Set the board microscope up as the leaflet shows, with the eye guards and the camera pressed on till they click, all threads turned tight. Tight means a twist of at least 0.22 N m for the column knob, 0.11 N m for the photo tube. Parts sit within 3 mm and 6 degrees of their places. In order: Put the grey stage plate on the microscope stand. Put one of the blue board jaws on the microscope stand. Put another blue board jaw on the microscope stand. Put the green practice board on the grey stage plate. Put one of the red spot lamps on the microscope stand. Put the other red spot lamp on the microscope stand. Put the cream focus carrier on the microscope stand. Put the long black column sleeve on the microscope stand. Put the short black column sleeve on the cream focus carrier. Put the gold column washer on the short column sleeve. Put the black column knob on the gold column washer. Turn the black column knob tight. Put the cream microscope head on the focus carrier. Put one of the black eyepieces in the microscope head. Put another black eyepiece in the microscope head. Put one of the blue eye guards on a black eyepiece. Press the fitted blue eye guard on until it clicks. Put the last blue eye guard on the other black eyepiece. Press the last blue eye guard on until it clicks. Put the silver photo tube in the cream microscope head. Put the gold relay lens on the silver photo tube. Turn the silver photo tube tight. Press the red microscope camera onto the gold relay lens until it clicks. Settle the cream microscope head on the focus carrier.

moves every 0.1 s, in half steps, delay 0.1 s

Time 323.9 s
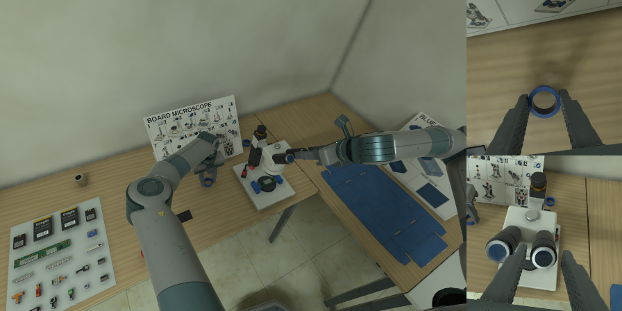C550 R571646376471577557589500545050e672610355 L487719390500600501590500543043e458626313

R531442517457500477500 L506356494512506510500e472406489
R535444539441500470500 L510366488512506512500
R537444549433500466500 L516384484512506510500
R542454553433500466500e438440514 L525408475510504510500
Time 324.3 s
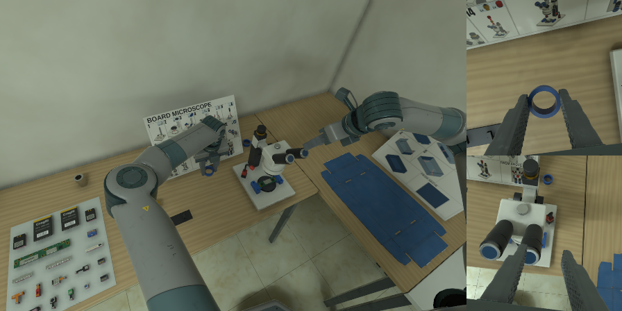C550 R576637380482592536589499545050e671600355 L488696389494599508591502541043e453611310

R548464553437500468500e434430510 L539426467510504508500
R547474547453500477500e454434501 L557430452512506510500
R541482537474500487500e478446495 L576424438514508512500e504438494
R529490523e494466494 L590416431516508512500e514432498
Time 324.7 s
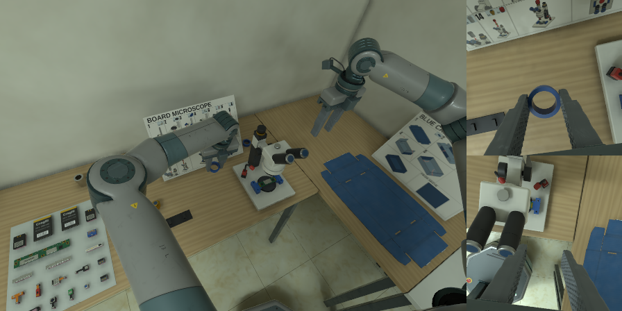C550 R584631390499600500589501546050e661587356 L497681382488598517593505537043e450598307

L600410429516508514500e528426505
L604410431516508514500
L606410435518508513500
L608410441518508511500
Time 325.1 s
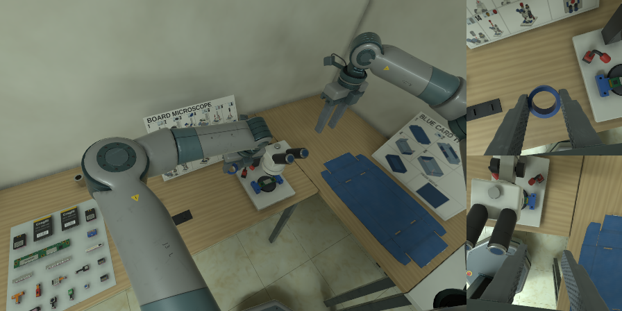C550 R587631391500600500589500546050e661585355 L512668371482595527594508534043e453588308

L610408445518508511500
L613406449518508511500
L615406453518508511500e603422521
L617406456518508511500e613420517
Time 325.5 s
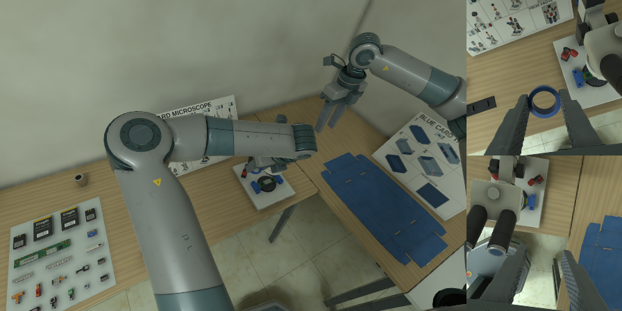C550 R586631391500600500589500546050e661585355 L531652362477589538594511531043e465575311

L617406462520508511500
L611412467518508511500
L603420473518506509500
L583438481514506508500
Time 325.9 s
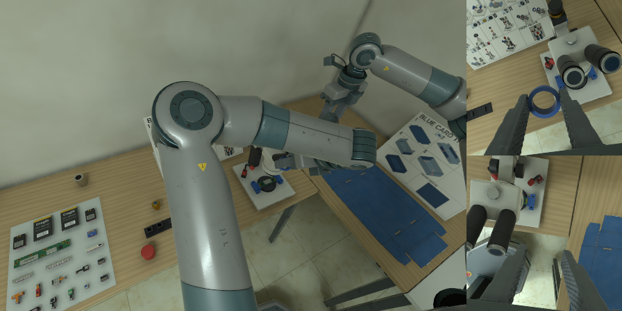C550 R587631391500600500589500546050e661585355 L553635356472582551595515528043e490559313

L562458492510504506500
L536486509508504504500
L515516526506502502500
L497542542506502502500
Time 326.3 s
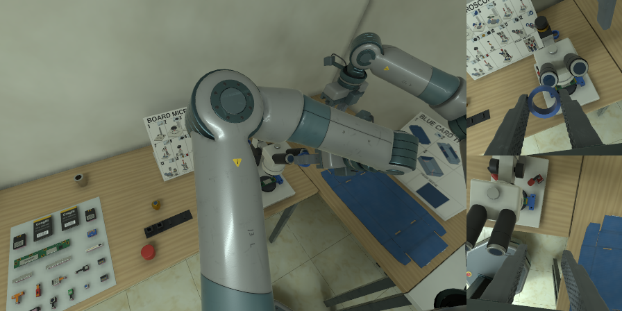C550 R587631391500600500589500546050e661585355 L561631356471578555595516527043e498556313

L486558550506502502500e499540522
L481556547
L483546535
L489528518
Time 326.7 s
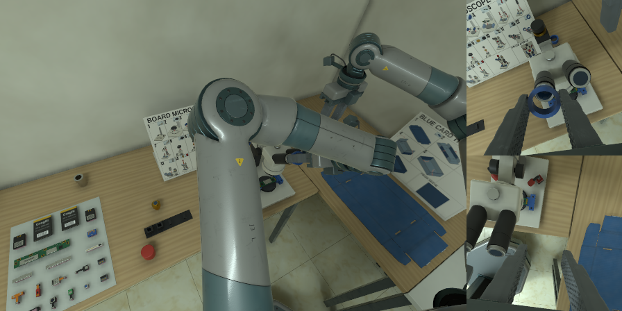C550 R587631392500600500589500546050e661585355 L559640365471577557595517526043e499561316

hold
hold
hold
hold
L498500498
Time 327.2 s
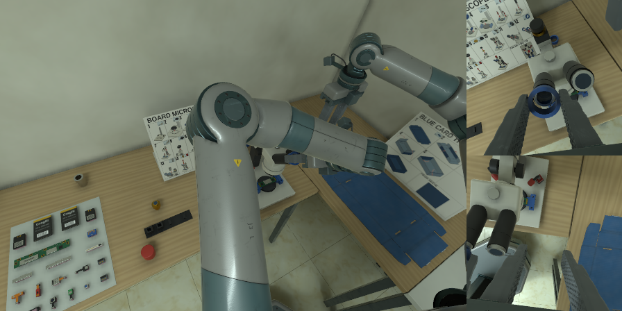C550 R587631391500600500589500546050e661585355 L558643366471576558595517526043e498564318

L498502498502502500500
L496506500
L494508502
L494508504
L494508506
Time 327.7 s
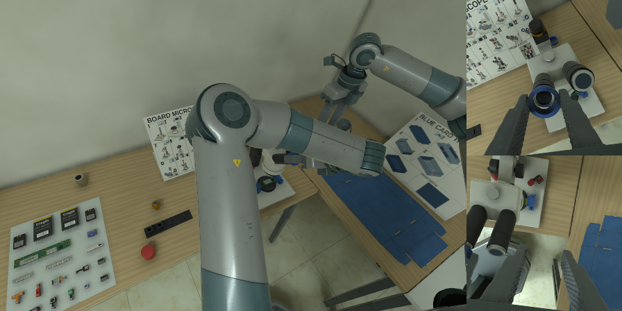C550 R587631391500600500589500546050e661585355 L558644367471576558595516525043e498565318

L494506504
L496504502
hold
hold
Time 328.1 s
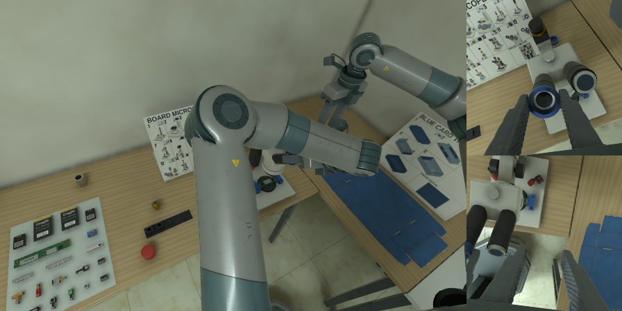C550 R587631391500600500589500546050e661585355 L557645368471576558595516525043e497566318

hold
L496502500
L496506504
L494510506
L492514510
L490518512
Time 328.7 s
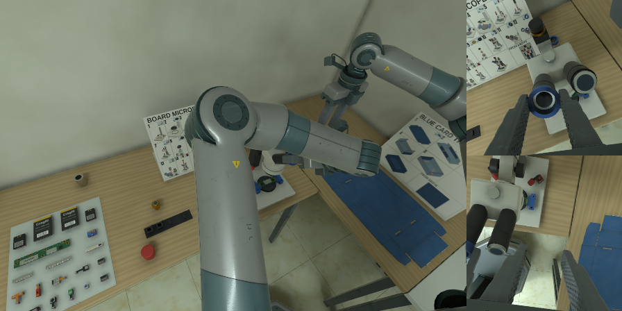C550 R587631391500600500589500546050e661585355 L557645368471576558595517526043e497566318

L488522516
hold
hold
hold
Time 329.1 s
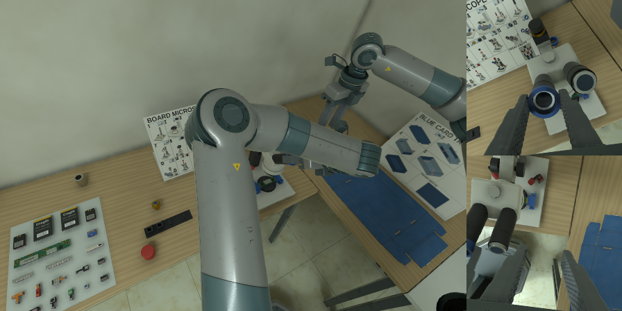C550 R587631390500600500589500546050e660585355 L558646368471575559595516525043e497567319

L492514510
L494508504
L496500498
L498494494
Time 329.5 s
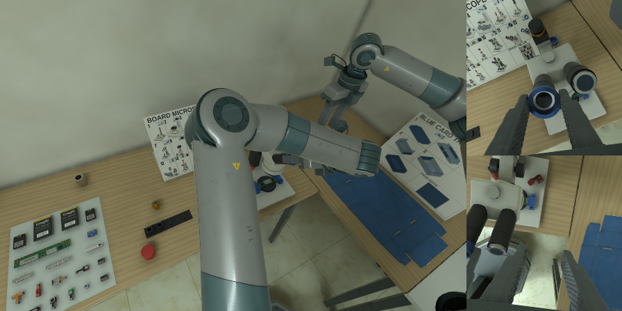C550 R587631391500600500589500546050e660585356 L557646368471576559595516525043e497567319

L500494494
L500494494500498500510
hold
hold
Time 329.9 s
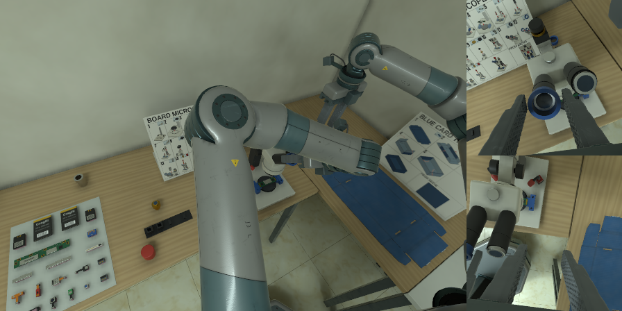C550 R586631392500600500589500546050e661585356 L557645368471576558595517526053e498566319

hold
L498498496
L500492492
L504486488
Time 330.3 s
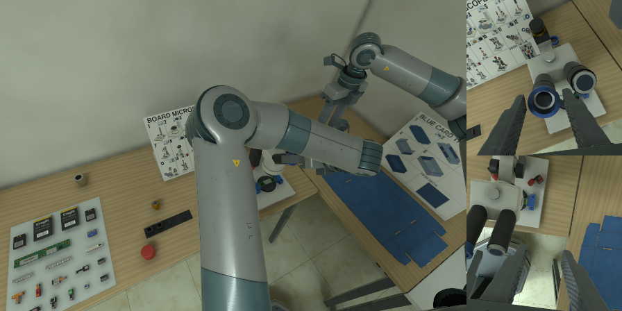C550 R587631391500600500589500546050e661585355 L558645368471576558595517526053e498566318

L506480484
L505480482
L504486486
hold
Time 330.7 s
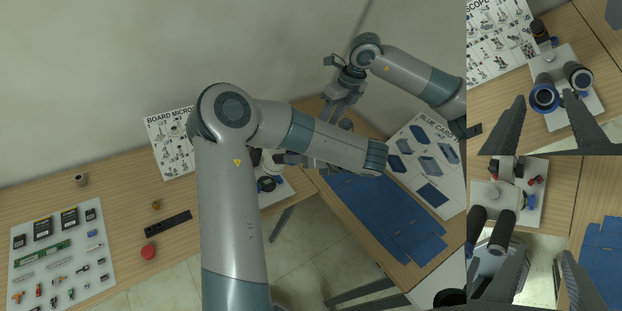C550 R587631391500600500589500546050e661585355 L559642366471576558595516526053e498564318

hold
hold
L498498496500500500475
hold
hold
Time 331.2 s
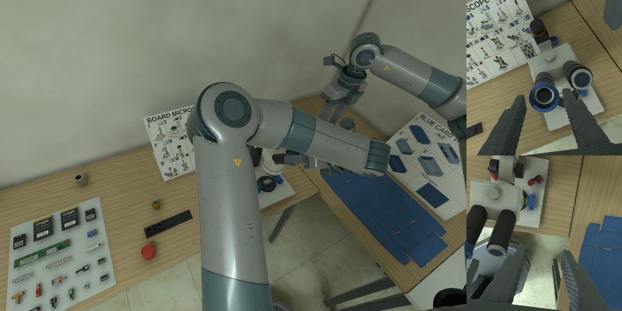C550 R587631391500600500589500546050e661585355 L559642365471576558595517526044e498564317

hold
L498500500
L496504504
L494510506e498508504
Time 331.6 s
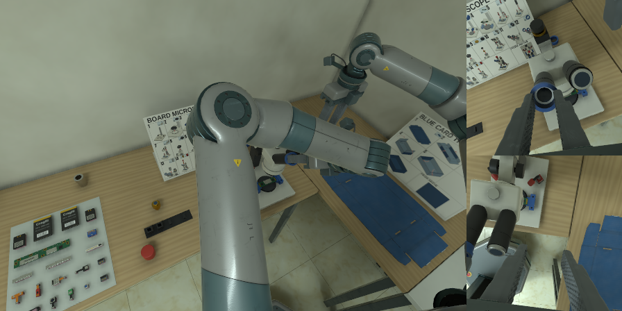C550 R587631391500600500589500546050e661585355 L559642365471576558595517526028e498564317

L494512506e496508504
L494512506e496508504
L494514508
L492518512
